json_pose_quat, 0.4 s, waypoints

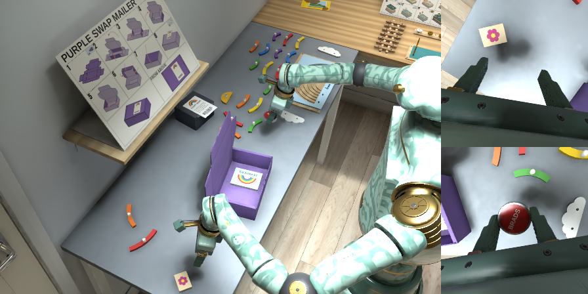R 513 -285 124, 26 0 -97, 3 -100 0, 48. L 577 307 115, 25 7 -97, 25 -97 -1, 81. Base. Camera 307 901 1272, 22 -63 -74, -95 -31 -1
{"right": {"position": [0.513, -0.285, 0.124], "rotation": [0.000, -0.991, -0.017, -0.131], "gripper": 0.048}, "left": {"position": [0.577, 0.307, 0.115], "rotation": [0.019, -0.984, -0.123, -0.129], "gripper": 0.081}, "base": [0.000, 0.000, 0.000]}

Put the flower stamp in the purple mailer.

{"right": {"position": [0.511, -0.265, 0.123], "rotation": [-0.001, -0.991, -0.006, -0.131], "gripper": 0.038}, "left": {"position": [0.589, 0.346, 0.101], "rotation": [0.037, -0.955, -0.265, -0.127]}}
